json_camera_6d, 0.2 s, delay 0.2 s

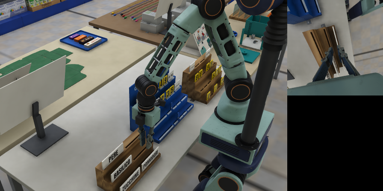R 9 194 1294, 0 82 58, 82 33 -46, 19. Base. Camera 1049, 1 -82 -57
{"arm": {"position": [0.009, 0.194, 1.294], "rotation": [0.570, -0.473, 0.672, 0.821, 0.331, -0.464], "gripper": 0.019}, "base": [0.000, 0.000, 0.000]}

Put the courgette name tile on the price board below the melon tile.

{"arm": {"position": [-0.030, 0.264, 1.247], "rotation": [0.570, -0.465, 0.678, 0.822, 0.333, -0.463], "gripper": 0.019}, "base": [0.000, 0.000, 0.000]}
